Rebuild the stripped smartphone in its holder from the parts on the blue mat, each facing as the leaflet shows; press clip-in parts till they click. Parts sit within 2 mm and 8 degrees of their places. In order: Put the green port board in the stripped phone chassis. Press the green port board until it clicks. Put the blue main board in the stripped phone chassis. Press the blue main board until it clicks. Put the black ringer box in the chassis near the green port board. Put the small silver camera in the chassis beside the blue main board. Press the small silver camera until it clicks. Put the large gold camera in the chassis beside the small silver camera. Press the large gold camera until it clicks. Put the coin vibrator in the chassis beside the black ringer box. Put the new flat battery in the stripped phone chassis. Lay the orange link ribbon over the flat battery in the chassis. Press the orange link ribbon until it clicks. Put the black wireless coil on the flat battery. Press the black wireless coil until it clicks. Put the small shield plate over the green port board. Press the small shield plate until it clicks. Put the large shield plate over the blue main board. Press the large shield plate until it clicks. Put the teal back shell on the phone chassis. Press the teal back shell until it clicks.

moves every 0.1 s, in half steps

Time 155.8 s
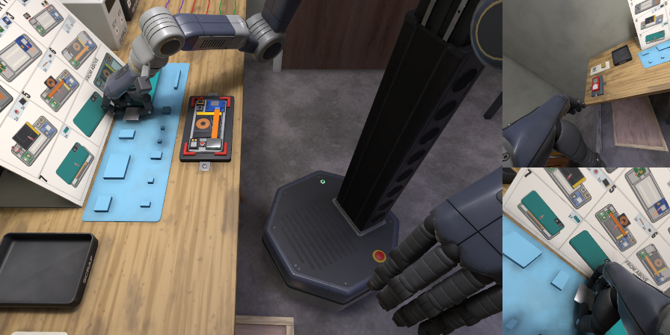C554 R429641392500600504400500500017t517523606i517567607m506544566r490540560l479540554e506623441 L542577280500600501589499545096t515512623i521394624m504394625r487393622l472396602e609588281

R514474504500490500500
R531468505500474500500
R552470507500454500500
R570476510499438498500
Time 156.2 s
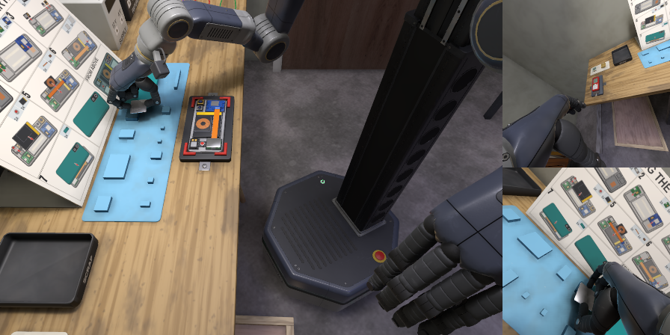C554 R435635393499600504402500479017t517523606i517567607m506544566r490541559l479540554e510624443 L542577280500600501589499545096t515512623i521394624m504394625r487393622l472396602e609587281

R580484511499426498500
R585490511500422500500
R585494511500420500500
R584500509499420498500
